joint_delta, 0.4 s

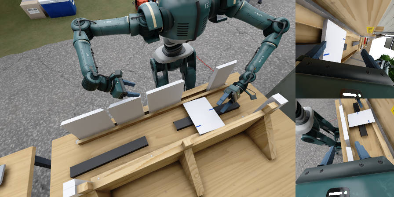R joints 68 106 -80 105 -37 83 -99, 285 -397 284, 0 76 -65, 100 -1 -1, 62. L joints 70 42 -108 97 -9 7 -30, 477 24 123, 30 -84 -45, -9 -49 87, 110. Torso joints 439. Base. Camera 716 -449 803, -56 14 -82, 36 93 -8

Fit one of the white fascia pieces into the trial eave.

L465474522445498523491501 B500500500
